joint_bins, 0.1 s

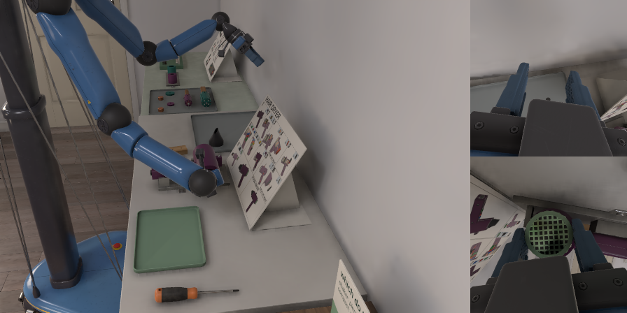R joints 38 23 51 52 -102 38, 490 -317 55, 18 83 -52, -94 -1 -34, 59. L joints 3 33 84 27 -75 -16, 751 154 301, 64 -41 -65, -37 -91 20, 50. Torso joints 793. Base. Camera 369 -1476 802, 15 86 -49, 99 -17 1

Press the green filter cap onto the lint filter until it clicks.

127 127 130 128 128 129 133 128 128 128 128 128 128 136 128 128 128 128
